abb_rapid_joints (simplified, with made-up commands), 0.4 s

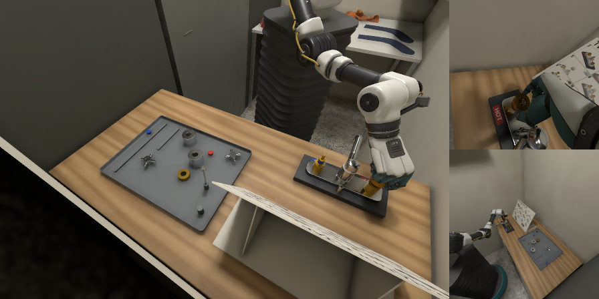R joints 43 0 57 0 -62 12, 675 -222 102, 2 12 -99, 99 -16 0, 23, tips 15 20 124, 15 71 125, 6 45 62, -10 43 55, -22 42 51. Torso joints 448. Base. Camera 804 -705 589, -61 20 -76, 36 93 -4
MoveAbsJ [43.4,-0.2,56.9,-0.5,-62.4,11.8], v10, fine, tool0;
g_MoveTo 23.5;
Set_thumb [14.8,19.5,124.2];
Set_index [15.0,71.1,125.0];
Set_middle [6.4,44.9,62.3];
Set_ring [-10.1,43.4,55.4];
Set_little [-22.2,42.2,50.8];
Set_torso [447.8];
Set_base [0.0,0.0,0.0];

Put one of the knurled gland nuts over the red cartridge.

MoveAbsJ [43.2,-0.3,55.4,-0.5,-60.8,11.9], v30, fine, tool0;
g_MoveTo 8.1;
Set_thumb [15.2,31.4,122.2];
Set_index [16.3,59.4,123.3];
Set_middle [6.5,44.1,63.0];
Set_ring [-10.4,42.7,55.5];
Set_little [-21.8,42.3,50.9];
Set_base [0.0,0.2,0.0];
